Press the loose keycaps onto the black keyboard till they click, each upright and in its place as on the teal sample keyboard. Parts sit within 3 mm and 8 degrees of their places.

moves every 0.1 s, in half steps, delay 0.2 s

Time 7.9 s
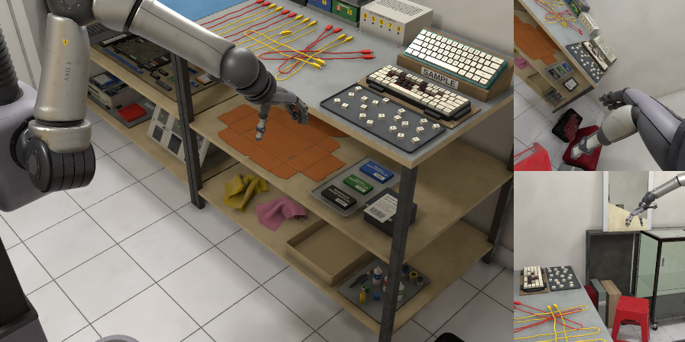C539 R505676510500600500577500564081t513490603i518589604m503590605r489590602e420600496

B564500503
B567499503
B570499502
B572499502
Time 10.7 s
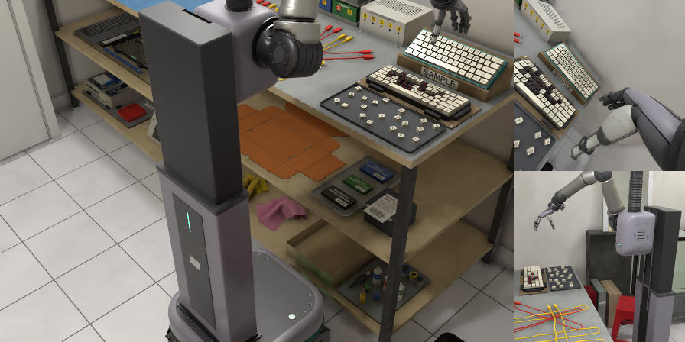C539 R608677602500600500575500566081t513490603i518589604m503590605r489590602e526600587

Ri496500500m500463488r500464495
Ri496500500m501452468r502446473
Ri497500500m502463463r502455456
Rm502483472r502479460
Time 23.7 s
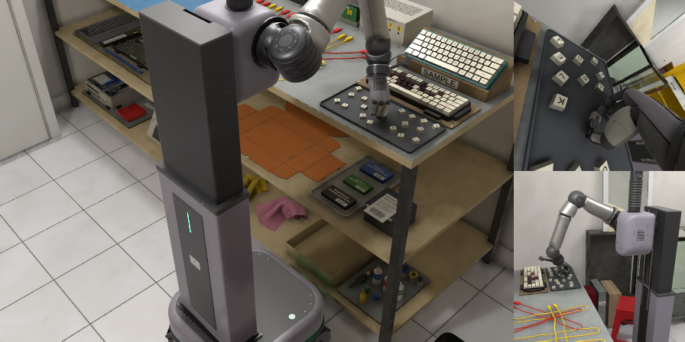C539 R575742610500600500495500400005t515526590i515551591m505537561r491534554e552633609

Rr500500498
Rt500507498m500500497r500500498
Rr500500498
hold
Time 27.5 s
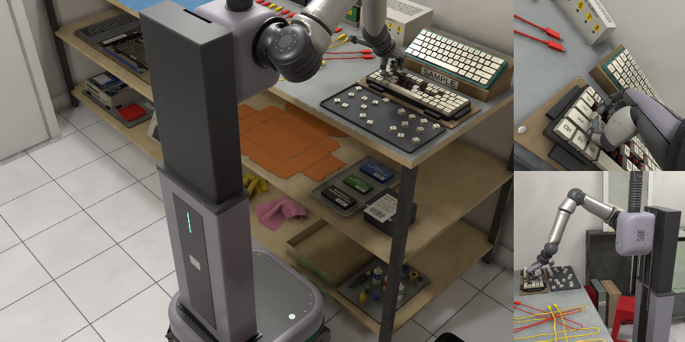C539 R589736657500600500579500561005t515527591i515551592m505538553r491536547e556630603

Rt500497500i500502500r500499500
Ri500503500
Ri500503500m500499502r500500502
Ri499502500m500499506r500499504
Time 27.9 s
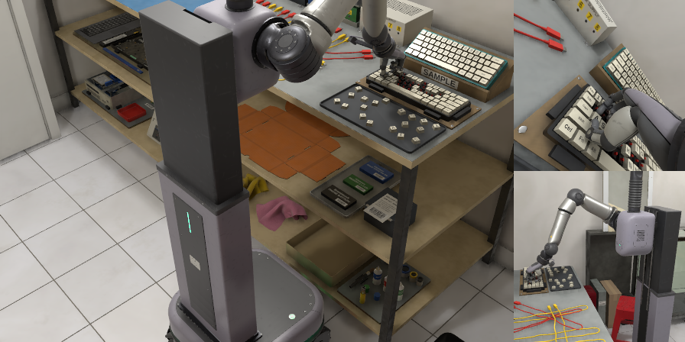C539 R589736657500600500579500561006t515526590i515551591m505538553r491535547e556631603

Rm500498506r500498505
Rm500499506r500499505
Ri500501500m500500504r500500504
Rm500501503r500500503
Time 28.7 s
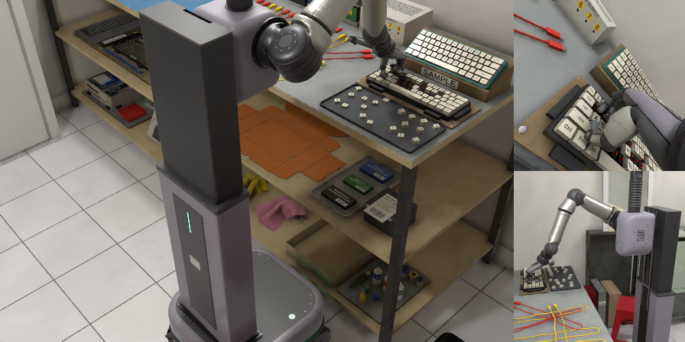C539 R589736657500600500579500561010t515524591i515555592m505537562r491534555e556631603

R499488496t500505500i500495500
R499492497
Ri501495500
hold
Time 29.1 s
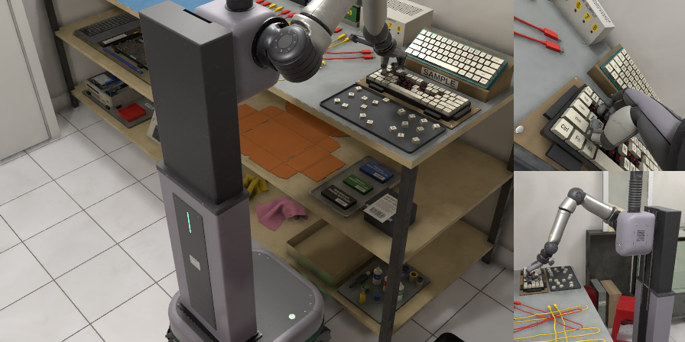C539 R589735657500600500580500561005t515527591i515552592m505537562r491534555e556629603

Rt500501500
Rt500499499i500498499
Rt500499499i500498499m500500499r500500499
Ri500499500m500500501r500500501
Rt500501500i500499500m500500499r500500499
Rm500500499
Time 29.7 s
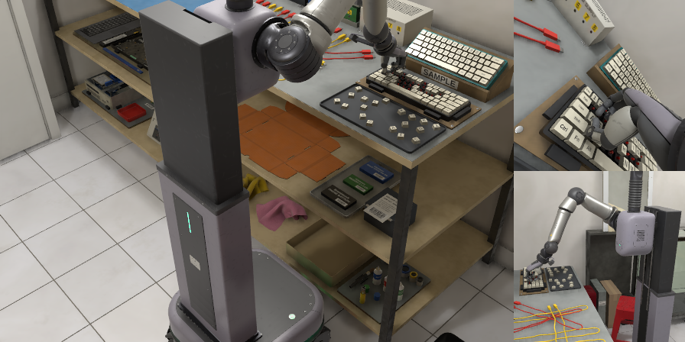C539 R589735657500600500580500561001t515528590i516547591m505537562r491534555e556629603

Rm500500501r500501500
R498500499t500501500m499500500r500500499
Rm500500501r500500501
R498502499t500502501i500501501
hold
R498502499i500501500
hold
R498502499
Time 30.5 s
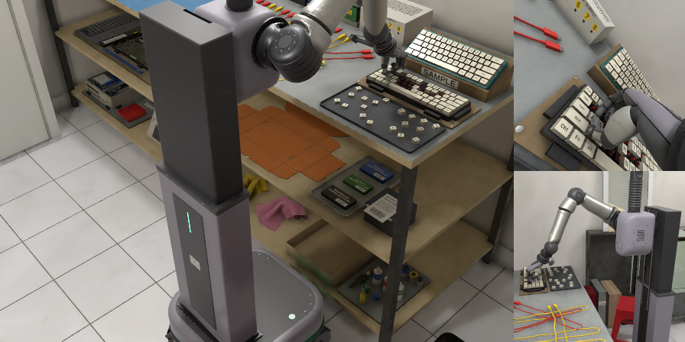C539 R589735656500600500580500561000t515531591i516547592m506537562r491534555e556630603

R497508501
R497514501
R498520499e509516505
R496524499e511520504
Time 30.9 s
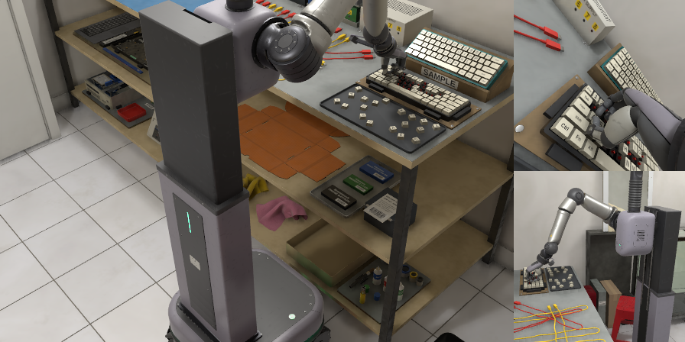C539 R589736656500600500580500561000t515531591i516547591m506537562r491534555e556630603

R496530499i499501502e511522504
R496534499t500497501i499503502e514526503
R496534499t500498501i499501502m500500499r500500499e511524504
Rm500500498r500500498e509520503
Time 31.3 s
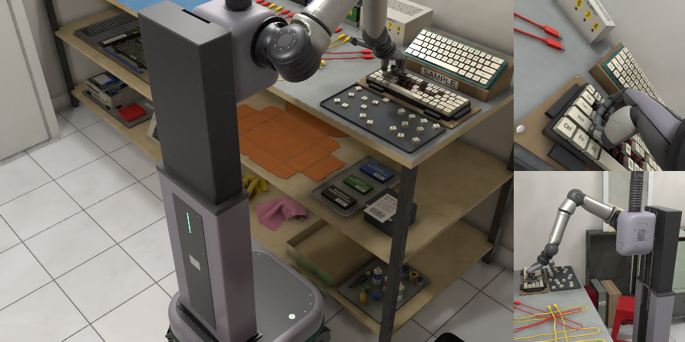C539 R589737657501600501580499560000t515534588i516546589m506537562r491534555e558632603

hold
Rm500500498
hold
R494528498t500499503r500501499
R494514498t500497504i499504504
R496498499t500493504i498508504m500500502r500500501
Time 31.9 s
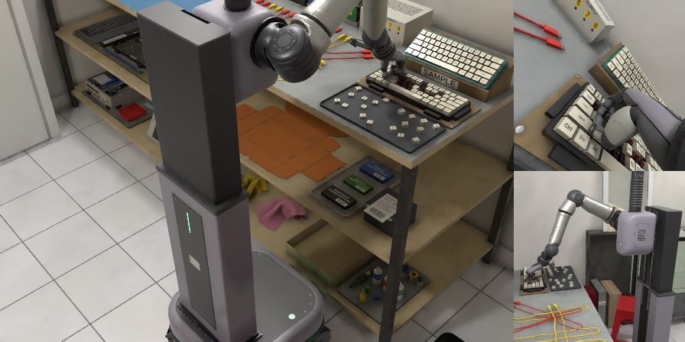C539 R589738657501600501580498560000t514533587i516545588m506537560r492534553e558633603

R496484499t500490504i498510504m500500503r500499503
R496472494499498502500t500489503i498510503m500500502e482472496
R486466474500488500500t500493501i499508502m500500501
R471468445500476500500t500497500i500502500
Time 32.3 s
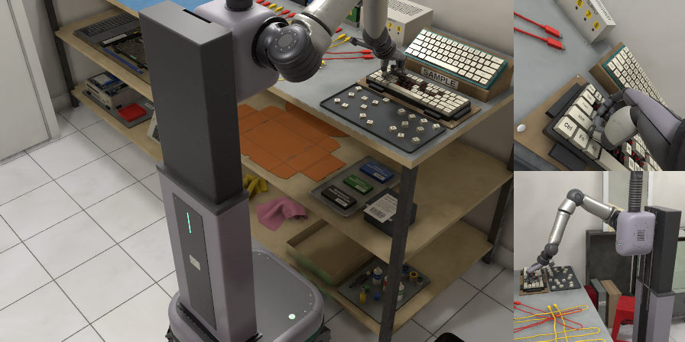C539 R589737656500600500580500561002t514529589i515550590m506537561r492534554e557631603

R452480408500460500500
R438490384500448500500e582490345
R435496385500446500500t500501500e576508336
R442498402502454501500e558522351
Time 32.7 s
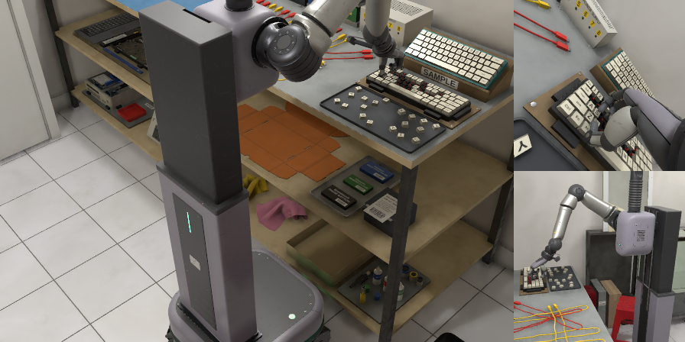C539 R585732648500600500572500570012t514522590i514557592m506537562r491533556e561625592

R458502434500468500500e536526394
R472506460500480500500e520522433
R487506483e512516466
Re507512481
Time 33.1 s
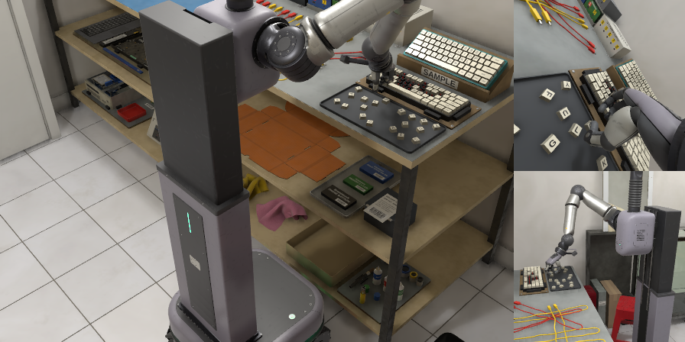C539 R576732630500600501549499587011t514523590i515556591m506537562r491533556e573627566

R498502499
hold
hold
hold
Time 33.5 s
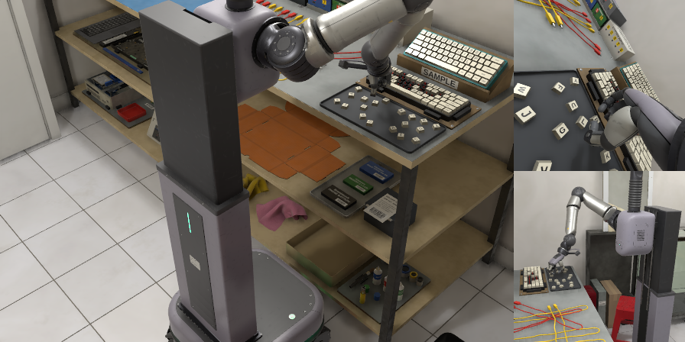C539 R574733627500600500545500589011t514523590i515556591m506537562r491533556e575630561

hold
hold
R499500502
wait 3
R499520502e514526497
R499540502e525552494
R499550502e529566489
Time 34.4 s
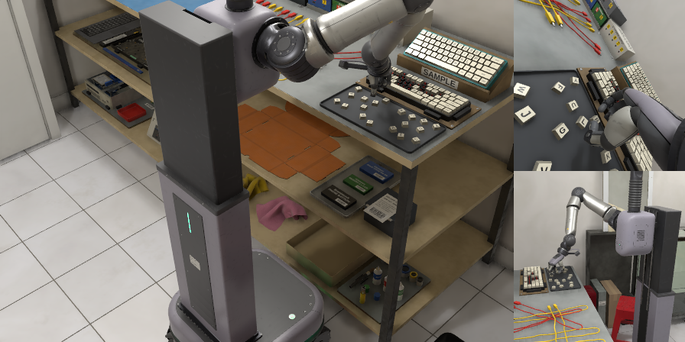C539 R574733628500600500545500589011t514523590i515556591m506537562r491533556e575630561

R499544502e524562485
R499528502e516546485
R497516501t500503500i500496500e509530486
Rt500504500i500495500e505516493
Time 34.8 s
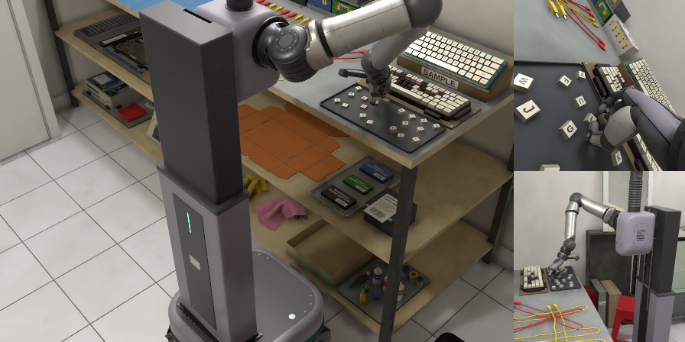C539 R575740628500600500545500589011t514523590i515556591m506537562r491533556e579640560

hold
Rt500503500i500497500
Rt500501500
Rt500499499i500498499r500500499
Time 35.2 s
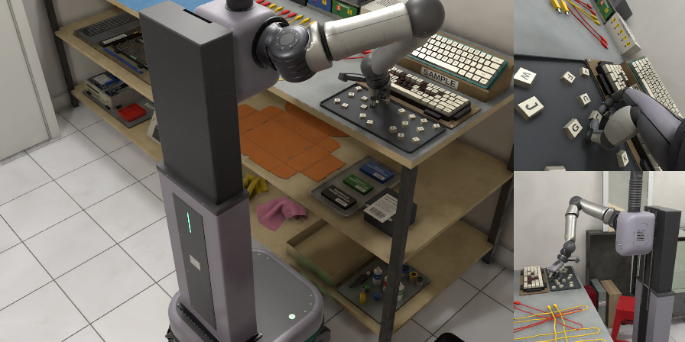C539 R575742628500600500545500589006t514526591i515552592m506537562r491533556e580643558

Rt500502498i501496498m500500498r500500498
Rt501504497i501494497m500500497r500500497
hold
Rt501506498i501494498m500500497r500500498
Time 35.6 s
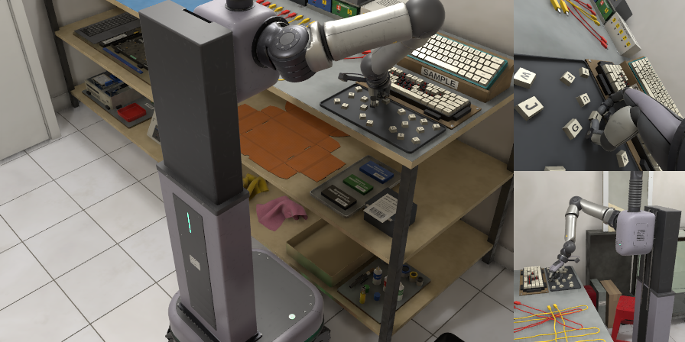C539 R575742628500600500545500589005t514526590i515551591m506537561r491534554e580643558

Rm500500497r500500498
Rr500500498
Ri501494497m500500497r500500498
hold
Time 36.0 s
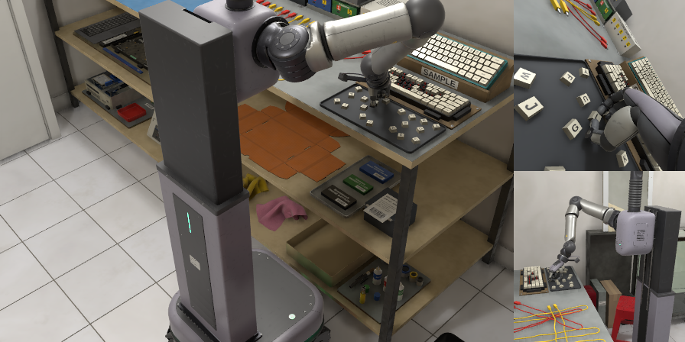C539 R575742628500600500545500589005t515526590i515550592m506537557r492534552e580643558

Rm500500498r500501498
R498496499e499502496
R498490499m500501498r500501498e499500491
R499476502e497494480
R504462501498502499500e492478482
R523448502498508499500r500501499e486462486
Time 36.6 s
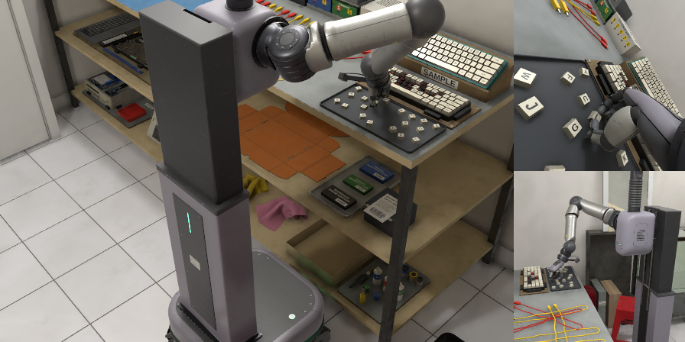C539 R575742628500600500545500589005t515526590i515550592m506537554r491535549e580643558

R549444501500516500500e481452493
R584458503500528500500e485460499
R613480500500536500500e491478512
R630494500498542499500
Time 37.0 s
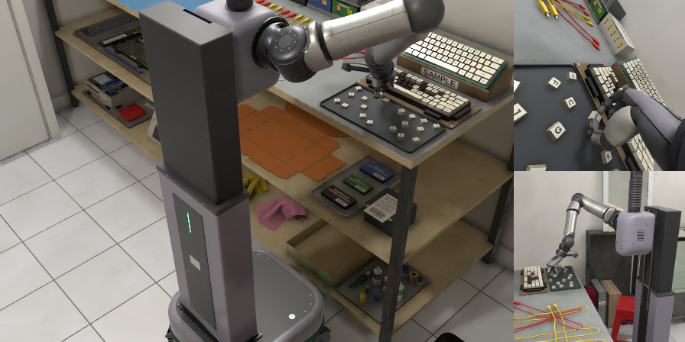C539 R578734628500600500549500587006t515526590i515550592m506538553r491535547e578638555

R632498501500542500500
R616498502500538500500
R595498502501530498500
R566502500501520498500
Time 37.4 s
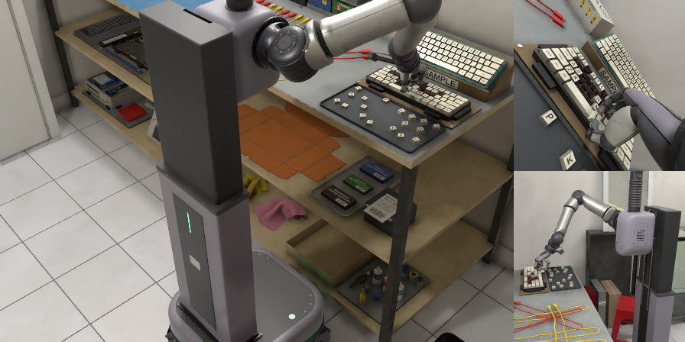C539 R600732628499600500568501573006t515526590i515550592m506538553r491536547e577635558

R539506499499512497500
R517506500
hold
R499502502500502500500
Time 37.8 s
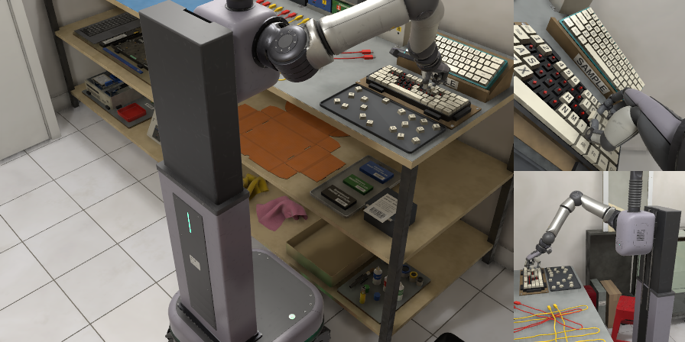C539 R614732628500600500578500562006t515526590i515550592m506538553r491536547e577636563

hold
hold
hold
hold
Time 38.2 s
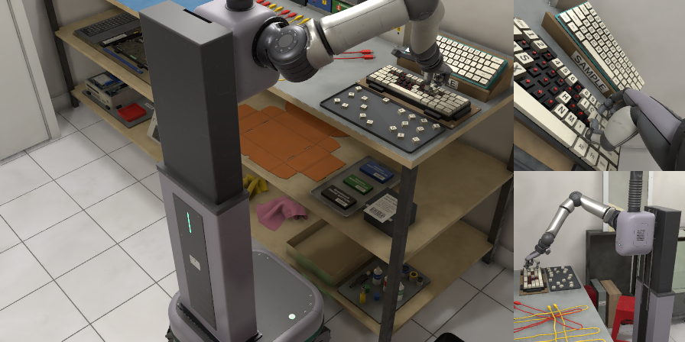C539 R615733628500600500579501561006t515526590i515550592m506538553r491536547e578636564

hold
R498496499
hold
R496496501
R496498501
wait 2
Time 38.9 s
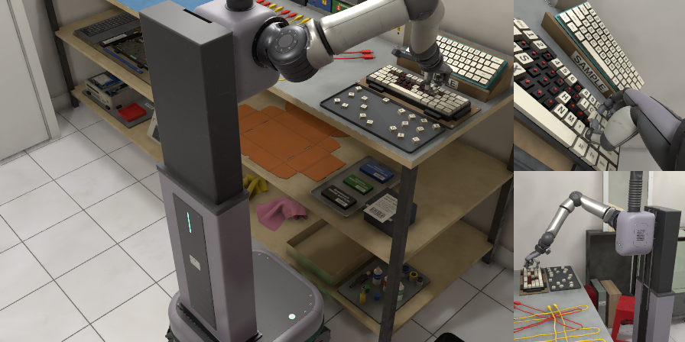C539 R615733628500600500579501561006t515526590i515550592m506538553r491536547e578636564

R498506499500498500500
R496514499500496500500
R496516501
R497514501
R497510501
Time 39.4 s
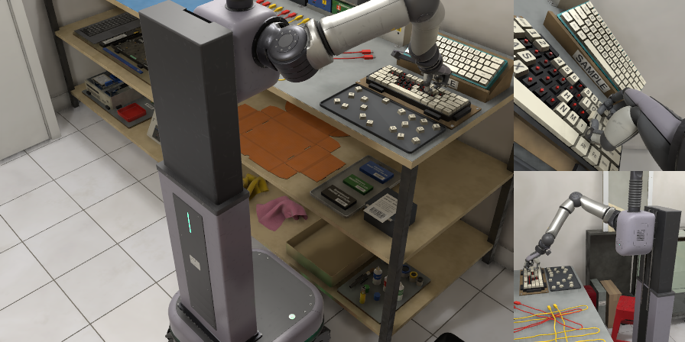C539 R614734628500600500578501562006t515526590i515550592m506538553r491536547e578637564

Rt500505498i501495497
Rt500502499i500498499
Rt500499500i500501500
Rt500498500i500502500
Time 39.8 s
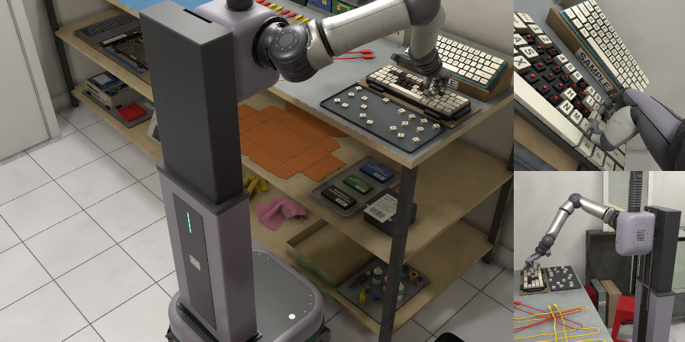C539 R614736628500600500578501562006t515526590i515550591m506538553r491536547e579639564

Rt500497500i500503500
hold
Rt500499500i500503500m500499503r500499503
Rt500501500m500499506r500499504
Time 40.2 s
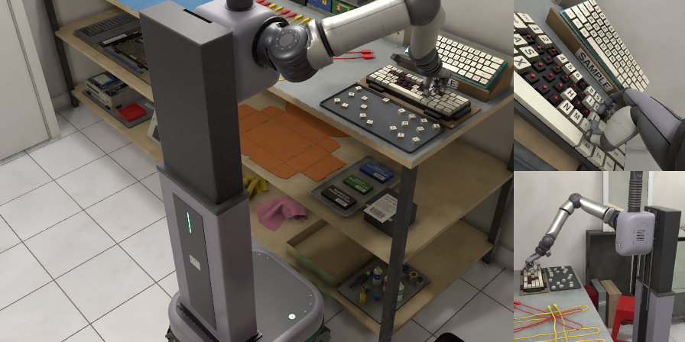C539 R614736628500600500578501562009t515524590i515553591m506538553r491536547e579639564

Rm500498506r500499505
Rm499500505r500499505
Rm499500504r500499504
hold
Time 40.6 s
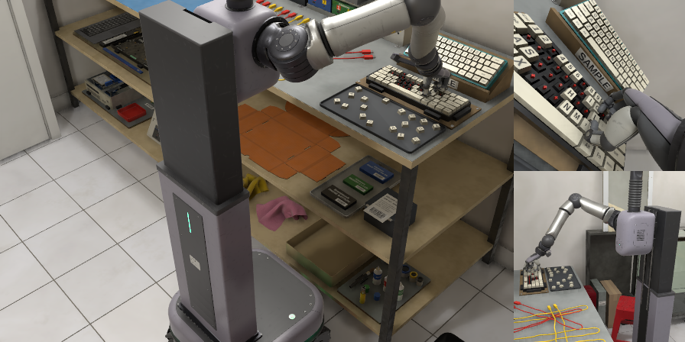C539 R614736628500600500578501562009t515524590i515555592m506536559r492534552e579639564

Rm500500502
R498494499501500498500r500500501
R499488497t500504500i500496500
R499488497i500495500
R499490497t500504500i500495500
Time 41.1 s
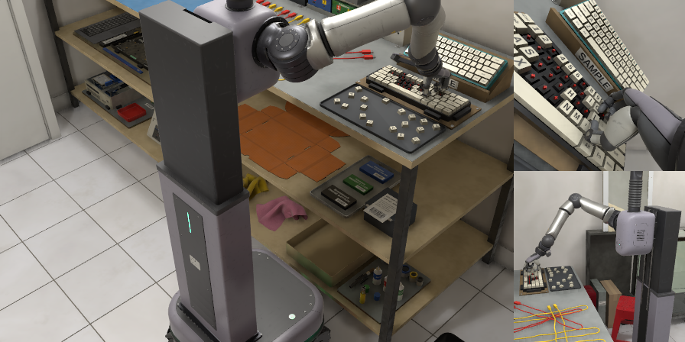C539 R614736628500600500578500562009t515524590i515555592m505536562r492534555e579639563

Ri501495500
hold
Rt500501500i500497500
Rt500499500i500498499
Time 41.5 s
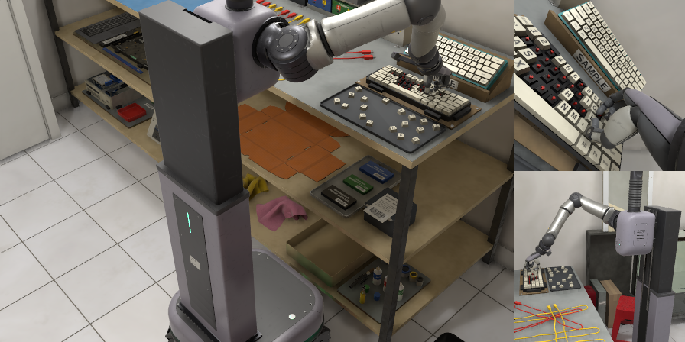C539 R614735628500600500578500562002t515528590i515550592m505536562r492534556e578638563

Ri500498499m500500499r500500498
Rt500499500i500499500m500500501r500501500
Rt500501500i500499500m500500499r500500499
Rt500503500i500501500m500500501r500500501
R497500501t500502499i500499499m500501500r500499500
Rt500503500i500501500r500500501
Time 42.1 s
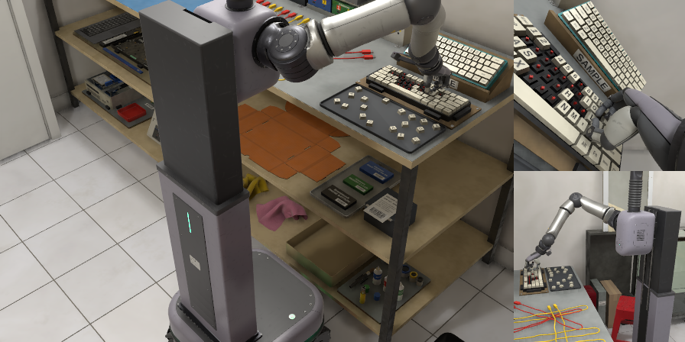C539 R614735628500600500578500562000t515528590i516547591m505536562r492534555e578638563

Rt500501500i500499500r500500499
R497500501m500500499
Rm500500498r500500498
R498502499i500501500m500500501r500500501
hold
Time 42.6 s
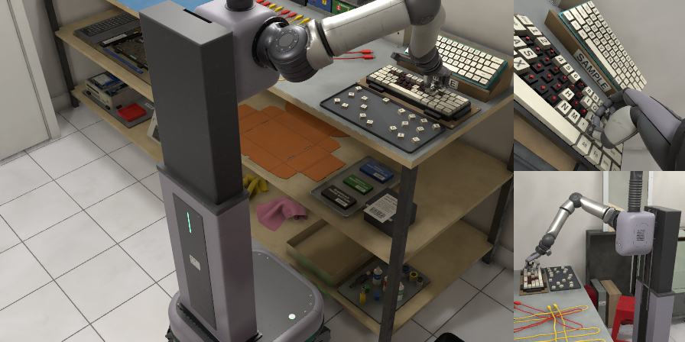C539 R614735628500600500578500563000t515531590i516547591m505537562r492534555e578638563

R498502499
R497506501
R497512501
R497520501
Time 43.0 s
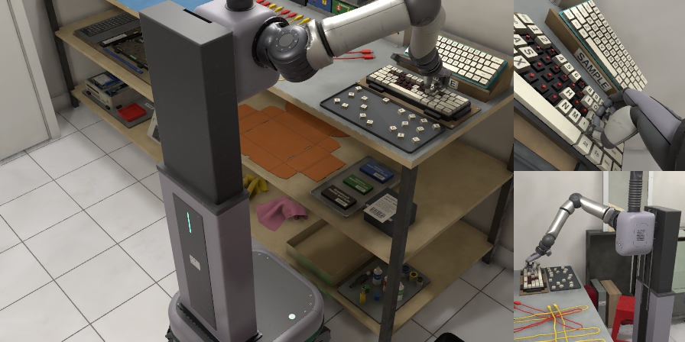C539 R614736628500600500578500563000t515531590i516547591m505537562r492534555e579639563

R498524499
R497530497t500500501i500500501m500500499r500500499
R497534497m500500498r500500498
R497534497t500499502
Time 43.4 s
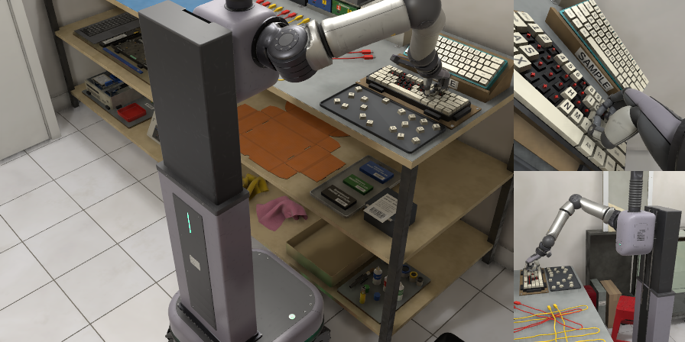C539 R614737628501600501578499562000t515532588i516546589m505537563r492534555e579641563

Rm500500498
hold
hold
R499514496t500497503i499503503r500501499
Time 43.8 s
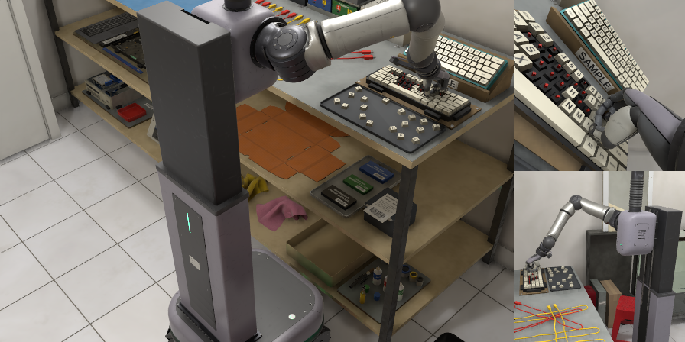C539 R614738628502600501578498562000t514534587i516545588m505537560r492534554e580642562

R498498495t500494504i498506504m500500501r500501500
R499484497t500490504i498509504m500500502r500500502e490474503
R495472492497504501500t500489504i498510503e488468498
R471466468500526500500t500492501i499509502e489470473
R441468440500552500500t500497500i500504500m500500501
